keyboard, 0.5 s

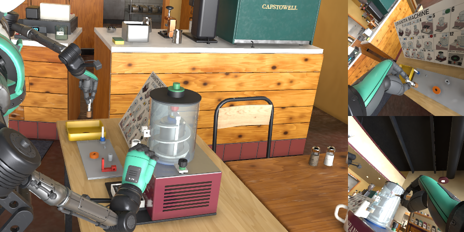R -37 516 1050, 26 14 96, 4 -99 13, 2, tips 15 36 124, 16 60 125, 7 45 62, -10 43 56, -22 42 51. L -277 561 1572, 1 100 -1, -38 -1 -93, 0, tips 15 -37 124, 16 -56 126, 6 -45 64, -10 -42 57, -22 -41 52. Base. Camera 790, 3 36 93, 100 -8 0

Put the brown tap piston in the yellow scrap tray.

R> x2 L> a57 f43 w92 e3 l1
